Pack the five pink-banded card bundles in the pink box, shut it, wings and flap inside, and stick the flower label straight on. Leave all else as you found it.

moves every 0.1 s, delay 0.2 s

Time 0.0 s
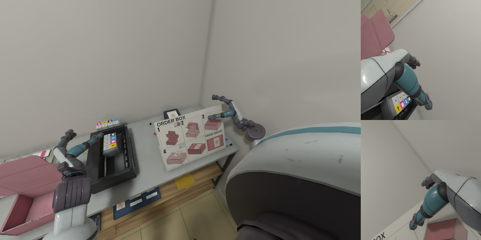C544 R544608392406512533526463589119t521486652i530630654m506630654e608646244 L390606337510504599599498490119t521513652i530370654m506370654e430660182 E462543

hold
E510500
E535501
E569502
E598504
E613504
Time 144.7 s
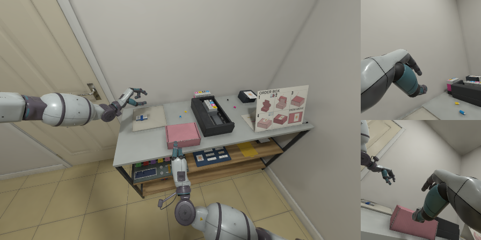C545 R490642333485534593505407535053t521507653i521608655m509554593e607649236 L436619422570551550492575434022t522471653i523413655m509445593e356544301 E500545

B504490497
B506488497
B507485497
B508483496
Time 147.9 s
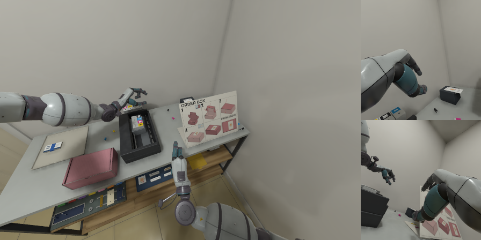C545 R490642333485534593505407535053t521507653i521608655m509554593e608649237 L436619423570551550492575434022t522471653i523413655m509445593e358544303 E500545

B514469493
B513471494
B512473494
B511475494
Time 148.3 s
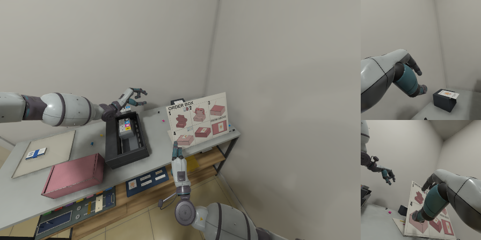C545 R490642333485534593506407535053t521507653i521608655m509554593e606649236 L436619422570551550492575434022t522471653i523413655m509445593e356544301 E500545

B510477494
B510479495
B509481496
B508484496
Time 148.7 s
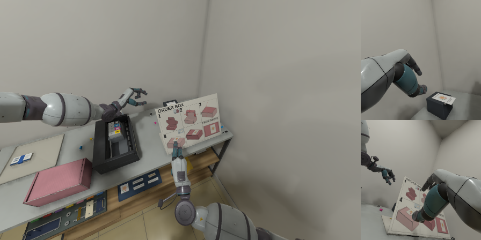C545 R490642333485534593506407535053t521507653i521608655m509554593e606649236 L436619422570551550492575434022t522471653i523413655m509445593e356544301 E500545

B506486496
B505488497
B504491498
B503494499
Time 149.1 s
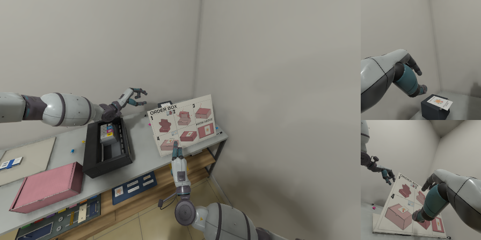C545 R490642333485534593506407535053t521507653i521608655m509554593e607649236 L436619422570551550492575434022t522471653i523413655m509445593e356544302 E500545

B502496499
hold
hold
hold
